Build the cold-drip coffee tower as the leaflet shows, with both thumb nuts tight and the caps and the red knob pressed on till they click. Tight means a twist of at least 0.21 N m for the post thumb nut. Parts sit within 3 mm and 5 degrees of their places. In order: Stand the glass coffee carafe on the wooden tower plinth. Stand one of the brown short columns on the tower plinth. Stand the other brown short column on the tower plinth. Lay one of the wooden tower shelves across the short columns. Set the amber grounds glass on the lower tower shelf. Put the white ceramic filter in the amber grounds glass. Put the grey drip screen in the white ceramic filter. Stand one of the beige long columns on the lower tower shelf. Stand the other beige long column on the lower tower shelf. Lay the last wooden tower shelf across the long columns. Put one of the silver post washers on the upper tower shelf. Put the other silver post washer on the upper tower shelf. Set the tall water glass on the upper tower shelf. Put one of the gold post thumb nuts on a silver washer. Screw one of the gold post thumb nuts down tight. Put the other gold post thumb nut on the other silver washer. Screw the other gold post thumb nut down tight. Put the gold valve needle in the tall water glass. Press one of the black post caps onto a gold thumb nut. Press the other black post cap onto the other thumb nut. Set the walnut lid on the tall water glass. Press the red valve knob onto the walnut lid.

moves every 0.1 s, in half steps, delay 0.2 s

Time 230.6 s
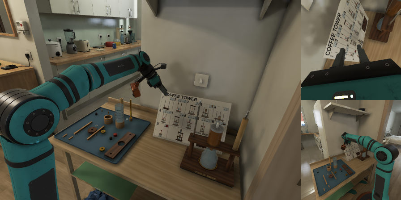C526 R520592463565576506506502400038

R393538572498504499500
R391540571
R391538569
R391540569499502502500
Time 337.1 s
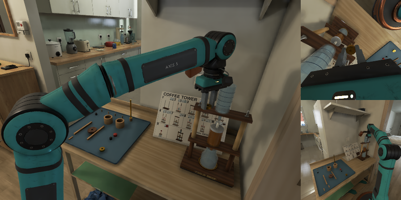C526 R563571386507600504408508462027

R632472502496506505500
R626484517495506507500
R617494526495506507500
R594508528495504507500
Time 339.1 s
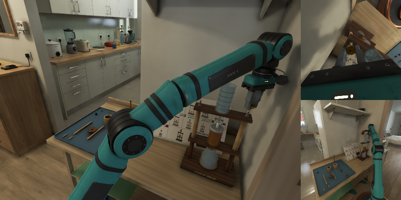C526 R600572390500600500405500467027

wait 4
R497500497
R497506497
R496508499
R496510499
R496510499
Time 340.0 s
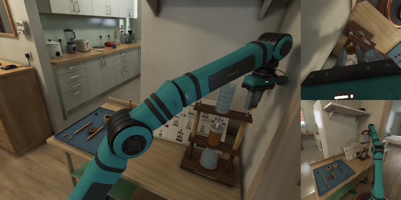C526 R600573390500600500405500467027

R497510497
R497508497
R499510497
R499510497
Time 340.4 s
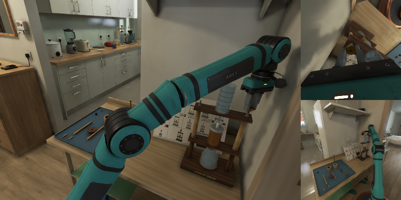C526 R600575390500600500405500467027

R499510497
R497510497
R496510499
R496510499
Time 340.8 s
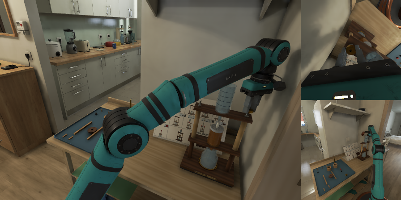C526 R600578390500600500405500467027

R498508499
hold
R499500497
hold
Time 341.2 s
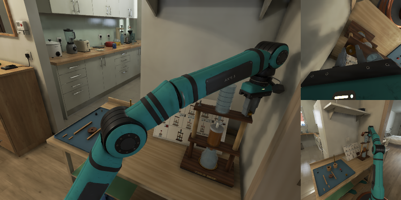C526 R600580390500600500405500467027

hold
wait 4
R497496497500542500500
R497496497500586500500
R497496497500620500500
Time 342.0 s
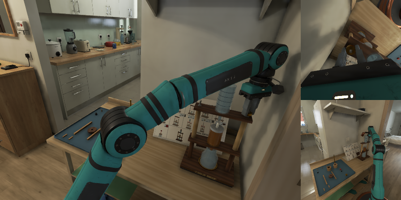C526 R600580390500600500404500472027

R497496497500620500500
R497496497500584500500
R497496497500542500500
hold
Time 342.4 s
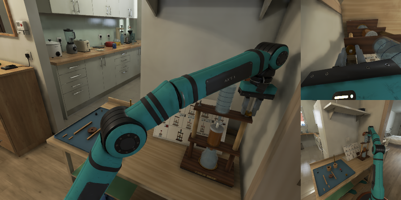C526 R600580390500600500408500539027

hold
hold
R497496497500500500511
hold
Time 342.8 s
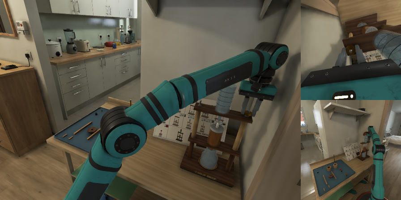C526 R600580390500600500410500543027

hold
R498498499
R498498499500476500500
R498498499500436500500
R499498497500396500500
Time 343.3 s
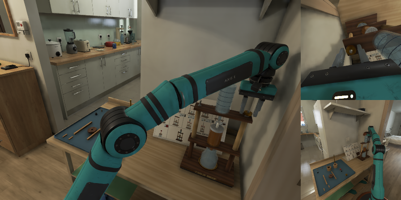C526 R600580390500600500410500543038

R497498497500376500500
R497498497500396500500
R496498499500438500500
R498496499500476500500
